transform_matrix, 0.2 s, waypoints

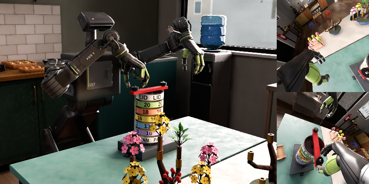R 490 -79 317, -2 1 -100, 54 84 -1, 41, tips 15 19 125, 23 75 125, 6 75 126, -10 40 66, -21 39 60. L 545 210 358, -7 -7 -99, -99 -10 8, 46, tips 15 -16 124, 24 -77 125, 6 -77 125, -10 -40 66, -22 -39 60. Base. Camera 1531 -946 587, -74 63 -22, 65 76 1
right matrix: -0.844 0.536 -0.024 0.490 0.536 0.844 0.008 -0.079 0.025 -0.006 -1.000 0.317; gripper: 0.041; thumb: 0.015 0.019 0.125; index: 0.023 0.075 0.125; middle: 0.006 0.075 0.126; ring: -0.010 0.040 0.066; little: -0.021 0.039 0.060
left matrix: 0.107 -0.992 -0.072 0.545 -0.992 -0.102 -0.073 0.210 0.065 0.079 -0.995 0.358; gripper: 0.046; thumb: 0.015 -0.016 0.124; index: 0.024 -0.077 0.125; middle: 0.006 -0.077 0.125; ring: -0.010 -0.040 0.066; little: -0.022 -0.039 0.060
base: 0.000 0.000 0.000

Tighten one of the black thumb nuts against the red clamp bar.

right matrix: -0.877 0.481 -0.003 0.490 0.481 0.877 0.006 -0.080 0.006 0.004 -1.000 0.304; gripper: 0.032; thumb: 0.015 0.024 0.125; index: 0.023 0.070 0.125; middle: 0.006 0.069 0.126; ring: -0.010 0.040 0.067
left matrix: 0.107 -0.992 -0.072 0.545 -0.992 -0.102 -0.073 0.210 0.065 0.080 -0.995 0.358; index: 0.023 -0.077 0.125; little: -0.021 -0.039 0.060
